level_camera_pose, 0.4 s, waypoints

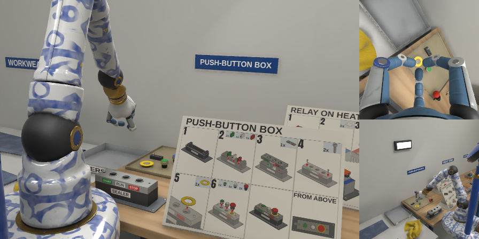R -180 294 1142, 9 75 65, 99 -14 2, 17, tips 0 -16 132, 14 8 133, -14 8 133. Base. Camera 468, 1 23 97, 100 -3 0
R455574536509575565599486502017t500500500i500500500m500500500 B500500500

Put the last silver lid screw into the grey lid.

R457570545510563577599484500017
